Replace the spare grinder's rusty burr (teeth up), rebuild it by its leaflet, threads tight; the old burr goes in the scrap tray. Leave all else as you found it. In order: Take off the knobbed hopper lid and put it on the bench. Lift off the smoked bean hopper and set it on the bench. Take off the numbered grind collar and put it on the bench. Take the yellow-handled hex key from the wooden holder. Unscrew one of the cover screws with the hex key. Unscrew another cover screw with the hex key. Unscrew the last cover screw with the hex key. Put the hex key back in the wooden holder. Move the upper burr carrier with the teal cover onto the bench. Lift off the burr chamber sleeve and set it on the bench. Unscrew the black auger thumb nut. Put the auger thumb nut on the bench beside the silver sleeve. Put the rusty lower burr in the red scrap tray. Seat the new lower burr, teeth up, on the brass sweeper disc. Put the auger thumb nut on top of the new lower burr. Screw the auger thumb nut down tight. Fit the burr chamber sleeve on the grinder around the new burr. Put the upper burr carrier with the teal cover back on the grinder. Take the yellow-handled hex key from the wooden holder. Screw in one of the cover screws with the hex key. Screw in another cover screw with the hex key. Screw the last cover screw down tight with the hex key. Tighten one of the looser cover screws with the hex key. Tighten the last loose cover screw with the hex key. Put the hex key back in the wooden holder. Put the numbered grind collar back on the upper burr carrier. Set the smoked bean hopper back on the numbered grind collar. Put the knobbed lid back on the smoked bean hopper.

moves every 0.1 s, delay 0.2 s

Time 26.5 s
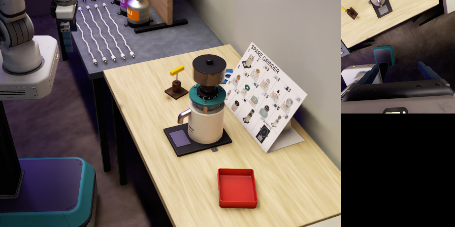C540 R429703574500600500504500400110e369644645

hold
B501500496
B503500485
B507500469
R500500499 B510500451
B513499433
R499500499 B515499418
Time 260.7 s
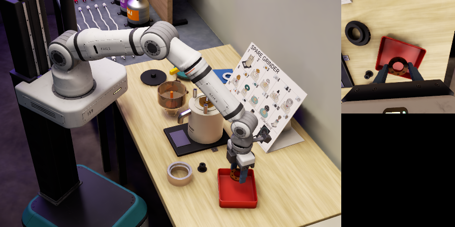C540 R562821541500600500536501407055e496708576

R500499500
hold
hold
hold
hold
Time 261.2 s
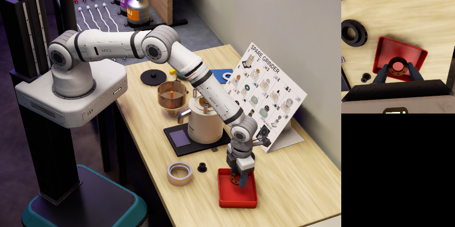C540 R562822541500600500536500407055e496708576

hold
R500509500
R500519500
R500527500
R500527500
R499521501
R500512500
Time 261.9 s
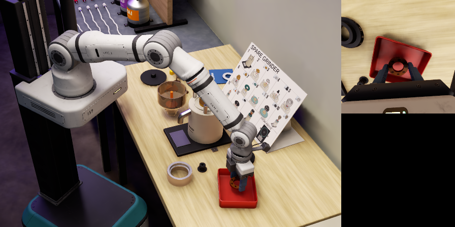C540 R562829541500600500536500407055e498713575

R500507500
R500505500
hold
hold
R499502501500500500514
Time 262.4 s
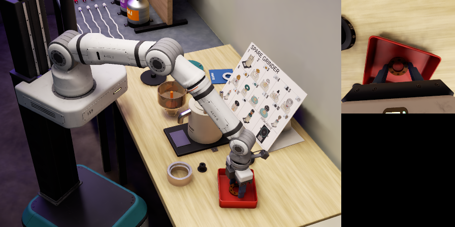C540 R562837541500600500536500407055e499719574

hold
hold
hold
R500501500
hold
hold
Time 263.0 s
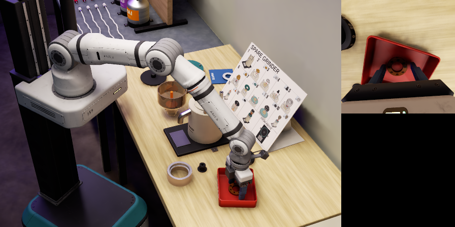C540 R562837541500600500536500407069e499719574

hold
R500491500
R500479500
R500463501
R499452503
R499447510
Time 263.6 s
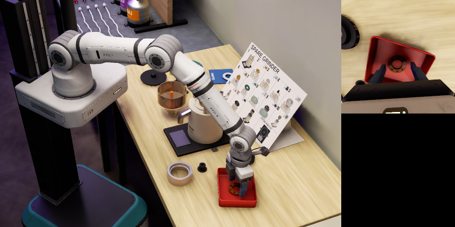C540 R562829541500600500536500407069e498712575

R498448518
R497452526
R496455532500500500500
R495459537
R495462541
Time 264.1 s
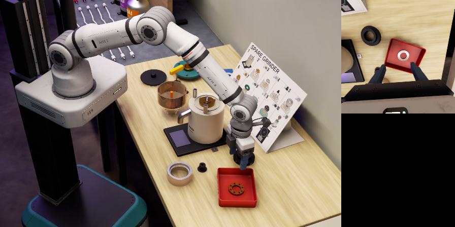C540 R561805550500600500536500407069e493695581

R496466544
R496469545
R495471547
R495473549
R496476550
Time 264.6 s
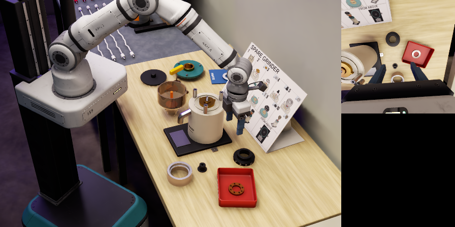C540 R559786573501600500536499407069e486677595

R496478551
R496480551
R496482552
R496484553
R497486554
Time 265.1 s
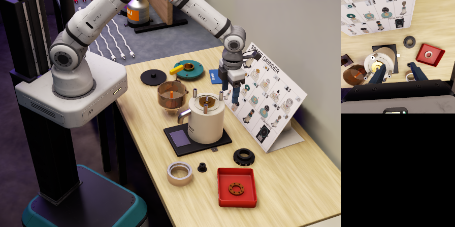C540 R556773603500600499536499407069e477665613

R497488554
R497490555
R498493555
R498495555
R499498555
